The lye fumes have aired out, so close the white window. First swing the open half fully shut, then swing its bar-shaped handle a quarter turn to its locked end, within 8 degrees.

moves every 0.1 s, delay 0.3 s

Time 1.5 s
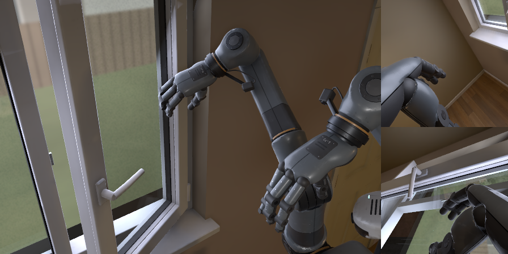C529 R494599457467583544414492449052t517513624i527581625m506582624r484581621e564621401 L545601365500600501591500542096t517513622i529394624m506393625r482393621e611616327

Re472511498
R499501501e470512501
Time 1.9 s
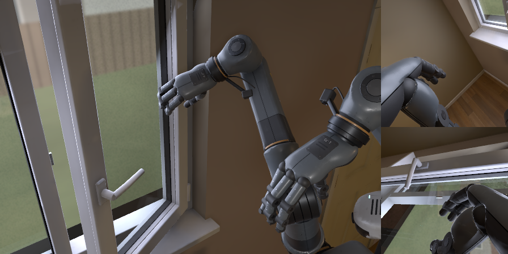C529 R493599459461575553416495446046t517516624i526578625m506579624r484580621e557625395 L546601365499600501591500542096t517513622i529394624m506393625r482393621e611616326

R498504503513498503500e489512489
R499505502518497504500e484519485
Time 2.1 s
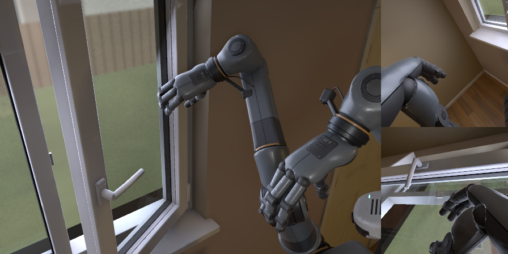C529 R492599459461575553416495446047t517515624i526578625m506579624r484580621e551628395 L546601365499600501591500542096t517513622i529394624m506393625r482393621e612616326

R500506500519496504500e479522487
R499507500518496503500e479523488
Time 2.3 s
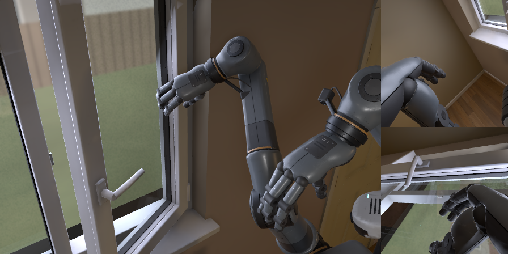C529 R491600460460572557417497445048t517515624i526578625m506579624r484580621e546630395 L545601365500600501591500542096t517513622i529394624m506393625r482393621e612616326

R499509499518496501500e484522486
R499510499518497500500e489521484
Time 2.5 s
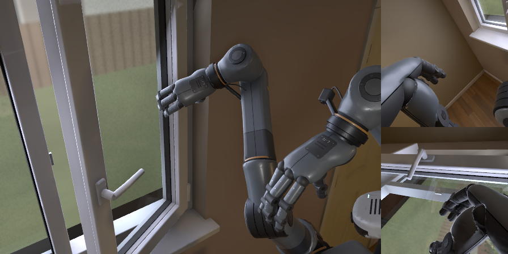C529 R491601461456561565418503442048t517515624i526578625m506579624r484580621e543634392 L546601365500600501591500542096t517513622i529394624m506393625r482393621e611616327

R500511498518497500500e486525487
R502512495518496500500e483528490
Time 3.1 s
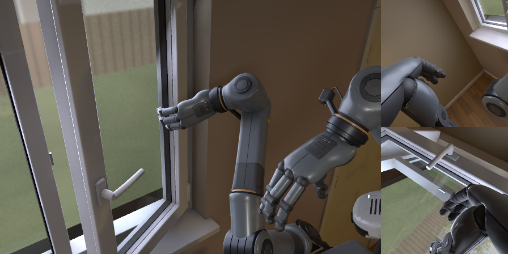C529 R491606459448529581423526441048t517515624i526578625m506579624r484580621e532651383 L545601365500600501591500542096t517513622i529394624m506393625r482393621e611616326

R503516489517497495500
R503517489517497494500e493530492
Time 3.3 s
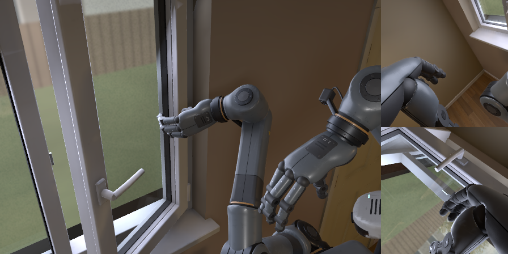C529 R492609458447518583425536444048t517514624i526578625m506579624r484580621e530657380 L545601365500600501591500542096t517513622i529394624m506393625r482393621e611616326

R503517488517497494500e488533498
R502517487516497493500e486535501
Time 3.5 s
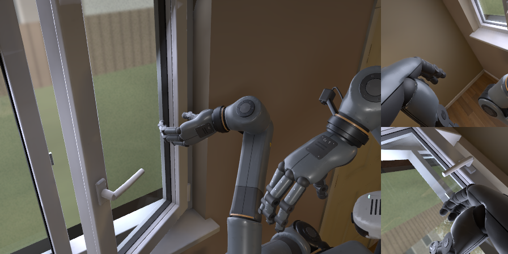C529 R492612455445508583428546448048t517514624i526578625m506579624r484580621e529662377 L545601365500600501591500542096t517513622i529394624m506393625r482393621e611616326

R500518485516497492500e486534505
R499518485516497492500e488535505 L500500500
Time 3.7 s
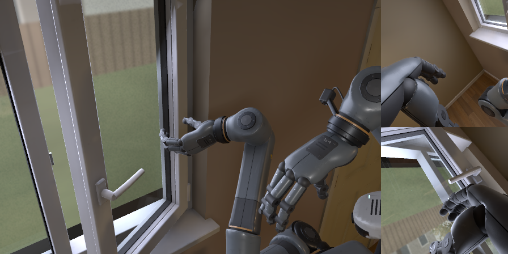C529 R493615452443499582431556453048t517514624i526578625m506579624r484580621e528669375 L546601365500600501591500542096t517513622i529394624m506393625r482393621e611616327

R497519484516497492500e489536507
R495519483516497491500e492534508
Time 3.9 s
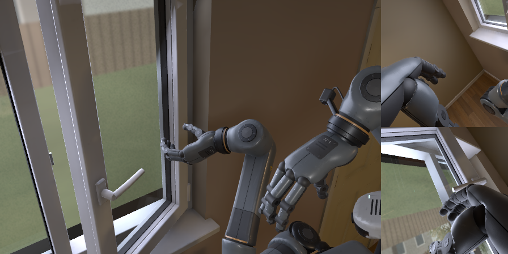C529 R493619449441492580436565459048t517514624i526578625m506579624r484580621e525677375 L546601365500600501591500542096t517513622i529394624m506393625r482393621e611616327

R492519484516497491500e495535506
R488519484516498491500e497535507
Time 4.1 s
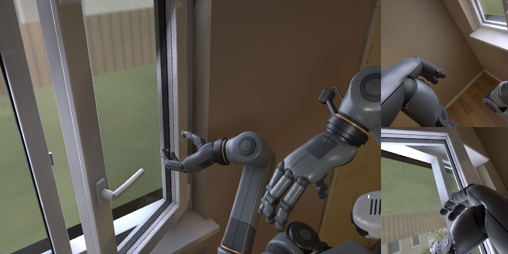C529 R493623445439486578441573467048t517514624i526578625m506579624r484580621e522685376 L545601365500600501591500542096t517513622i529394624m506393625r482393621e611616327

R485520484516498491500e498535509
R482521484516498491500e499535511
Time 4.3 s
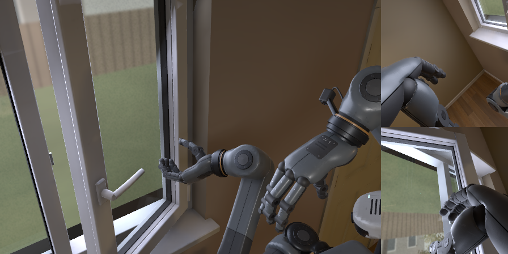C529 R491627441436480574447581476048t517514624i526578625m506579624r484580621e520693378 L546601365500600501591500542096t517513622i529394624m506393625r482393621e612616326

R479521484516499491500e501534511
R479519485515499491500e504529508
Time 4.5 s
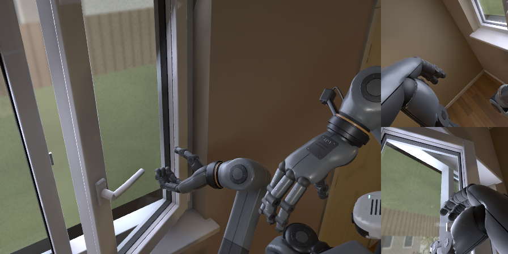C529 R488631437433476570453587485048t517514624i526578625m506579624r484580621e520701379 L546601365499600501591500542096t517513622i529394624m506393625r482393621e611616327

R480518487513498492500e505524507
R483514489510498493500e502518508
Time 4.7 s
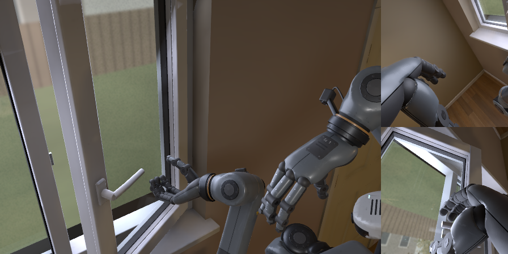C529 R484636434431472566459591496048t517514624i526578625m506579624r484580621e520709382 L546601365500600501591500542096t517513622i529394624m506393625r482393621e611616327

R487511491508499495500e499514511
R493507495505499497500e499509508
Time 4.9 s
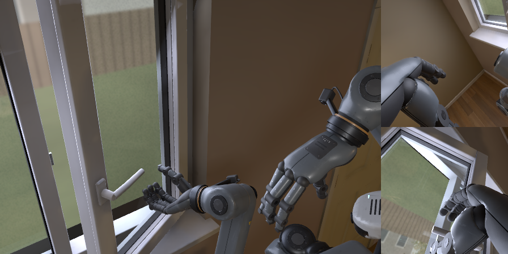C529 R479640430428470563466594506048t517514624i526578625m506579624r484580621e520716384 L545601365500600501591500542096t517513622i529394624m506393625r482393621e611616327

R497503499
hold
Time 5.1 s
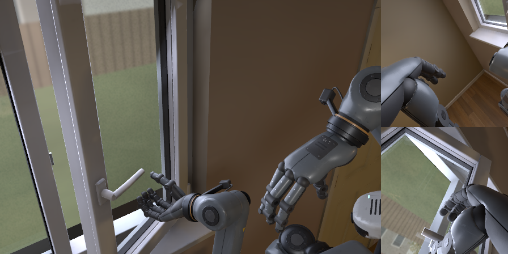C529 R475643428426469559470595513048t517514624i526578625m506579624r484580621e521720385 L545601365500600501591500542096t517513622i529394624m506393625r482393621e612616326

hold
hold
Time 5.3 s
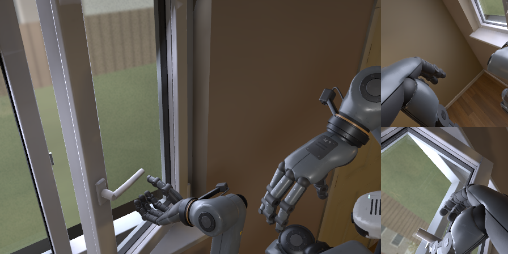C529 R473644427425468558472595516048t517514624i526578625m506579624r484580621e521722387 L545601365500600501591500542096t517513622i529394624m506393625r482393621e612616326

hold
R494496504t500502500i500497500m500497500r500497500
R487493509t500504500i499495500m500495500r500495500
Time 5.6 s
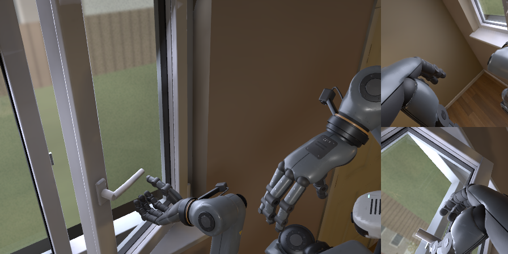C529 R473644427425468558472595515048t517514624i526578625m506579624r484580621e521722387 L545601365500600501591500542096t517513622i529394624m506393625r482393621e612616326

R485492511t500504500i499495500m500495500r500495500
R486492511t500504500i499494500m500495500r500495500
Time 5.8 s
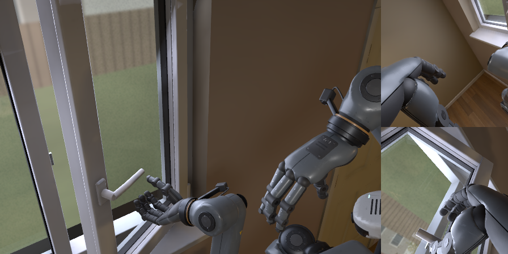C529 R473644427425468558472595515048t517514624i526578625m506579624r484580621e521722387 L546601365500600501591500542096t517513622i529394624m506393625r482393621e612616326

R489494508t500504500i499494500m500495500r500495500
R493496505t500504500i499494500m500495500r500495500
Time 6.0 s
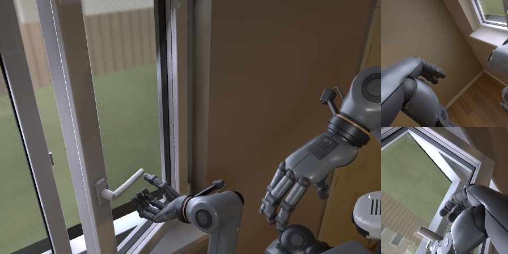C529 R471642429425469558472595515043t517516624i526576625m506576624r485577621e520721388 L546601365499600501591500542096t517513622i529394624m506393625r482393621e612616326

R497498502t500505500i499494500m500495500r500495500
Rt500505500i499494500m500495500r500494500
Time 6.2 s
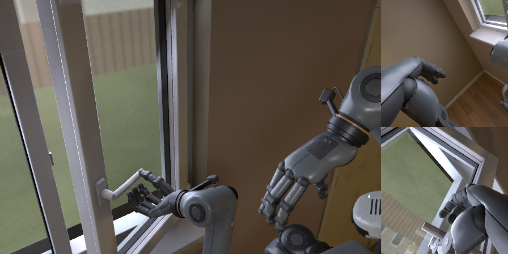C529 R467641431425469558472595515038t517518624i526573625m506573624r485574621e518718389 L545601365500600501591500542096t517513622i529394624m506393625r482393621e612616326

Rt500505500i499494500m500495500r500494500
Rt500505500i499493500m500495500r501494500
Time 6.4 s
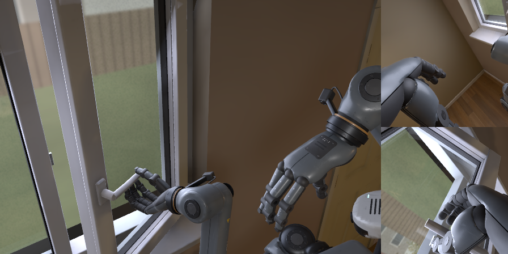C529 R466640432425469558472595515032t517521624i525568625m506570624r485571621e518717389 L545601365500600501591500542096t517513622i529394624m506393625r482393621e612616326

Rt500505500i499493500m500495500r501494500
Rt500505500i499493499m500495500r501494500
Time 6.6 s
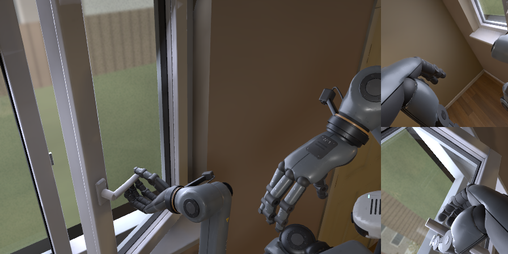C529 R465640433425468558472595515025t517524624i525565625m506567624r486567621e517717389 L546601365500600501591500542096t517513622i529394624m506393625r482393621e612616326

Rt500503500i500499499m500495500r501494500
Rt500501500m500495500r501494500
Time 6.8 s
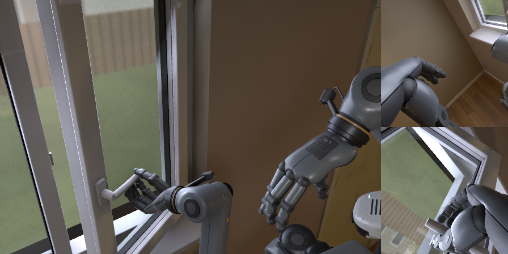C529 R465639432425468558472595515019t517527624i525561625m506564625r486564621e517717389 L546601365499600501591500542096t517513622i529394624m506393625r482393621e612616326

Rt500504499i500496499m500500499r500498499
Rt501519494i499487496m500497498r500495498
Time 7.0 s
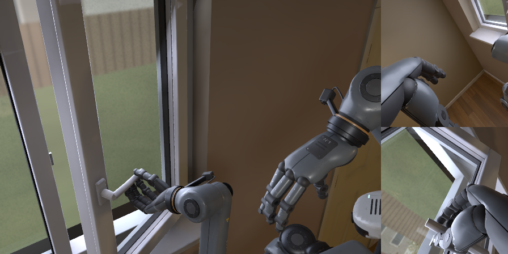C529 R465640432425468558472595515015t517528624i525559626m506561625r486560621e517717389 L545601365500600501591500542096t517513622i529394624m506393625r482393621e612616326

Rt503533487i498480492m500492496r501493497
Rt506541480i498475488m500488495
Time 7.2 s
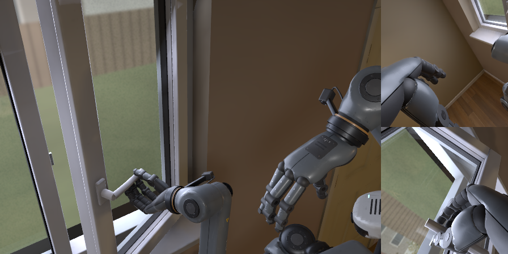C529 R465640432425469558472595515014t517528624i525559625m506559625r486558622e518717389 L545601365500600501591500542096t517513622i529394624m506393625r482393621e612616326

Rm500489495r501492497
Ri498475488
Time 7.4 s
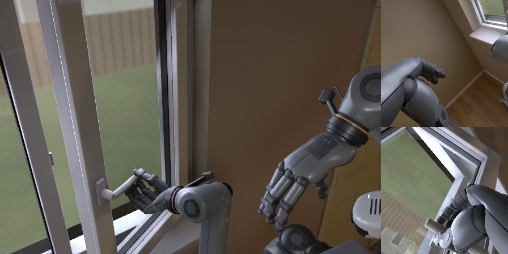C529 R465640433425468558472595515013t517529624i524558625m506559624r486558622e518717389 L545601365500600501591500542096t517513622i529394624m506393625r482393621e612616326

R501499499t506540480
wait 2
R496499501500501500500
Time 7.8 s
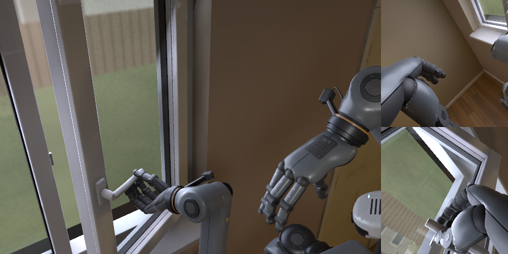C529 R465640432425469558472595515010t517531623i524558625m506558624r486558622e517717389 L545601365500600501591500542096t517513622i529394624m506393625r482393621e612616326

R489499504500504500500
R480499508500507500500
R473499511500509500500
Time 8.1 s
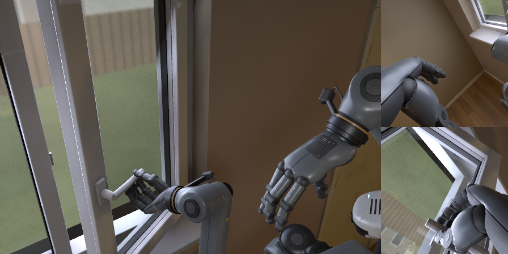C529 R465640433425469558472595516010t517531623i524558625m506558624r486558622e517717389 L545601365500600501591500542096t517513622i529394624m506393625r482393621e612616326

R467499515500510501500
R465499518501511501500
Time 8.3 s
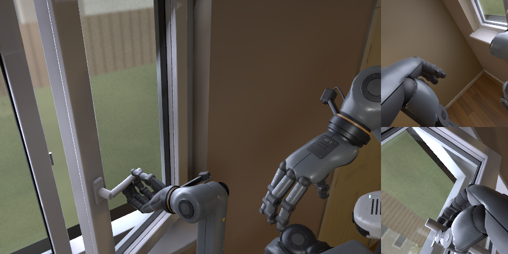C529 R463639434427469561473595517010t517531623i524558625m506558624r486558622e517717390 L546601365499600501591500542096t517513622i529394624m506393625r482393621e612616326

R466499520501512500500e488487516
R469499519500511500500e488485517
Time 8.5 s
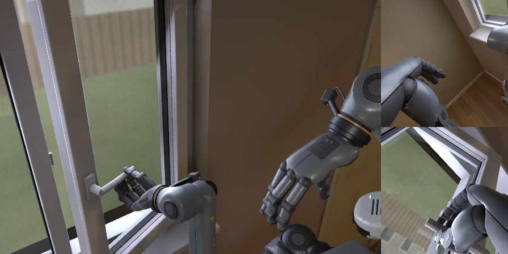C529 R457639436432469567475595519010t517531623i524558625m506558624r486558622e516716391 L546601365499600501591500542096t517513622i529394624m506393625r482393621e612616326

R474499518500510501500
R479499516500509501500
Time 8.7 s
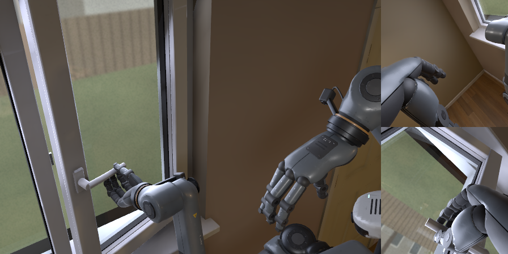C529 R449639441439468572476595522010t517531623i524558625m506558624r486558622e513713394 L545601365499600501591500542096t517513622i529394624m506393625r482393621e612616326

R484499513500507500500
R488499510500505500500
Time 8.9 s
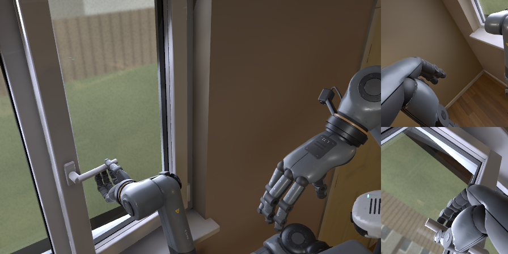C529 R442639446446469578479595523010t517531623i524558625m506558624r486558622e511710398 L545601365500600501591500542096t517513622i529394624m506393625r482393621e612616326

R492499507500503500500
R494499505500502500500
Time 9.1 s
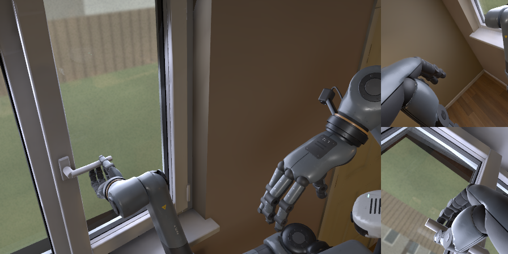C529 R438639450451469582480595525010t517531623i524558625m506558624r486558622e509707400 L545601365499600501591500542096t517513622i529394624m506393625r482393621e612616326

R495499503500502501500
R496499502
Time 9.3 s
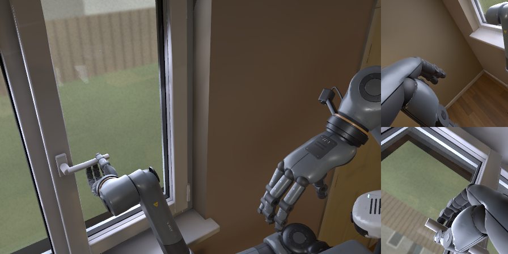C529 R436639452454469583481595525010t517531623i524558625m506558624r486558622e508704402 L545601365500600501591500542096t517513622i529394624m506393625r482393621e612616326

R496499502500501500500
R496499503500501500500
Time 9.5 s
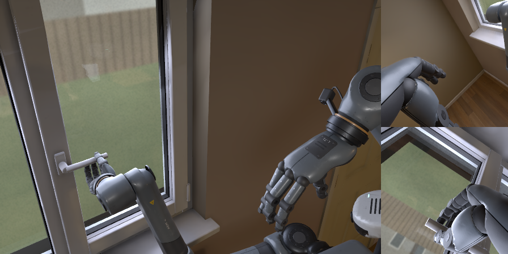C529 R434639454456469584482595526010t517531623i524558625m506558624r486558622e507703403 L545601365500600501591500542096t517513622i529394624m506393625r482393621e612616326

hold
hold
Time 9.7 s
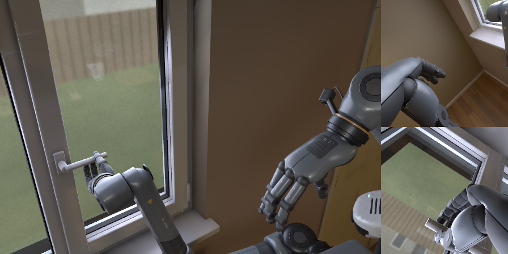C529 R434639454457469585481595526010t517531623i524558625m506558624r486558622e507702403 L546601365499600501591500542096t517513622i529394624m506393625r482393621e612616326

hold
hold
